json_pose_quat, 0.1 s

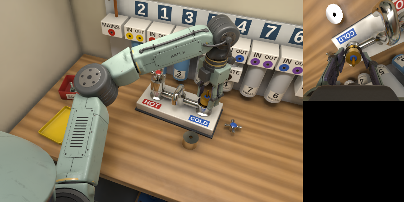R 761 -178 108, 1 0 -100, 58 81 0, 50. Camera 154 -195 689, 65 23 -72, 34 -94 1
{"arm": {"position": [0.761, -0.178, 0.108], "rotation": [0.003, 0.307, 0.952, 0.000], "gripper": 0.050}}

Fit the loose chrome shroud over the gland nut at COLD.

{"arm": {"position": [0.761, -0.178, 0.109], "rotation": [0.003, 0.309, 0.951, 0.000], "gripper": 0.054}}
